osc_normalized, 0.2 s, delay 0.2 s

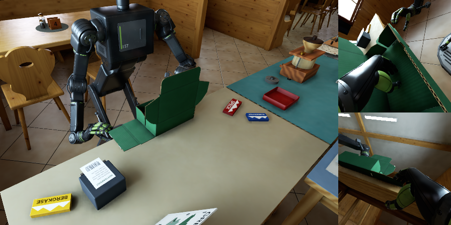R 282 -273 726, 84 54 -9, 8 5 100, 71, tips 15 4 124, 21 89 126, 4 90 125, -12 90 121, -27 92 108. L 403 12 800, 18 9 -98, -3 100 8, 27, tips 15 -25 124, 21 -67 125, 4 -68 125, -13 -69 122, -28 -71 109. Base. Camera 1067 -601 1517, -58 53 -62, 64 77 6

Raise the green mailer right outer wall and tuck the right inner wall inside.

[0.097, 0.014, -0.011, 0.000, 0.000, 0.000, -0.46, 0.000, 0.000, 0.000, 0.000, 0.000, 0.000, 0.000, 0.000, 0.000, 0.000, 0.000, 0.000, 0.000, 0.000, 0.000, 0.003, -0.002, -0.001, 0.000, 0.000, 0.000, 0.29, 0.000, 0.000, 0.000, 0.000, 0.000, 0.000, 0.000, 0.000, 0.000, 0.000, 0.000, 0.000, 0.000, 0.000, 0.000, 0.000, 0.000, 0.000]
